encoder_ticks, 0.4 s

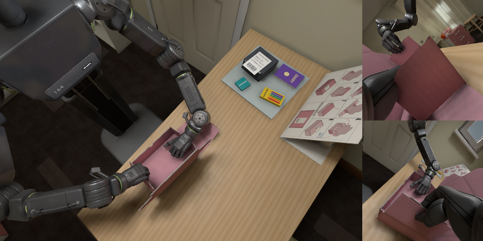R joints 44 44 -61 106 78 -61 -33, 445 -91 917, 0 0 -100, 16 99 0, 0, tips 13 29 104, 17 41 104, 4 42 104, -10 44 102, -22 46 93. L joints 27 27 -46 66 107 -60 -100, 462 71 784, 6 -43 -90, 5 90 -43, 0, tips 56 -75 72, 19 -50 98, 4 -47 98, -10 -48 99, -25 -44 85. Torso joints 793. Base. Camera 656 -3 1669, -30 21 -93, 73 67 -8
2551,2548,1358,3253,2931,1356,1674,0,13,29,104,17,41,104,4,42,104,-10,44,102,-22,46,93,2358,2354,1524,2796,3269,1369,913,0,56,-75,72,19,-50,98,4,-47,98,-10,-48,99,-25,-44,85,793,0,0,2048

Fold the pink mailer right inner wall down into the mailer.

2548,2548,1360,3247,2932,1362,1676,5,12,26,104,17,45,104,4,45,104,-10,47,102,-22,47,93,2362,2332,1527,2747,3281,1353,881,0,56,-75,72,19,-50,98,4,-52,104,-10,-47,98,-26,-44,85,792,0,0,2048
